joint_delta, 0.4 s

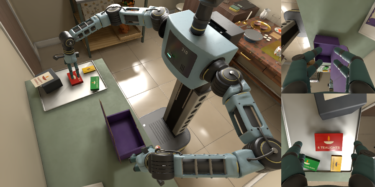R joints 70 57 -82 67 -98 70 -82, 563 -430 899, 14 0 -99, 3 -100 0, 112, tips 19 -71 128, 19 71 129, -19 71 129, -19 -71 128. L joints 81 75 -86 104 -72 73 28, 455 280 1001, 3 -42 -91, 100 6 0, 28, tips 19 22 131, 19 -22 131, -19 -22 131, -19 22 131. Torso joints 750. Base. Camera 596 433 1723, -33 -49 -81, -87 48 7

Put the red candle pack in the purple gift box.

R426435490396502408463500t500500500i500500499m500500499r500500500 L500501500501500500500501t500500500i500500500m500500500r500500500 B500500500
